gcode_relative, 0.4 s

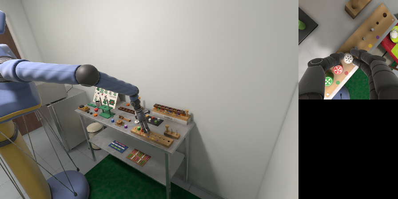R 794 -616 908, 16 -26 -95, -56 -82 14, 19, tips 0 -22 176, 15 15 175, -15 22 178. Base. Camera 197 -1514 1702, 53 73 -43, 79 -61 -8

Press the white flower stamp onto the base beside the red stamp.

G91 G1 X0.2 Y2.1 Z-14.3 A0.0 B0.0 C0.0 S0.0
M100 (thumb) 0.0 23.2 -11.6
M100 (index) 0.0 -18.6 -8.1
M100 (middle) 0.0 -19.6 -9.7
